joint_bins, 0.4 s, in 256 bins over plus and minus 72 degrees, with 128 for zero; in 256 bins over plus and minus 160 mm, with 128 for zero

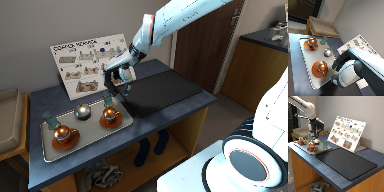R joints -7 -5 128 30 35 -70, 525 148 960, 1 1 -100, 78 62 1, 24, tips 21 44 176, 34 89 178, 9 89 178, -14 57 94, -31 56 84. Torso joints 459. Base. Camera 20 311 1348, 69 -38 -62, -50 -87 -2

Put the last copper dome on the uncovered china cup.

141 122 129 122 133 131 113 128 116 128 128 140 128 128 140 128 128 128 128 128 128 129 128 128 128 128
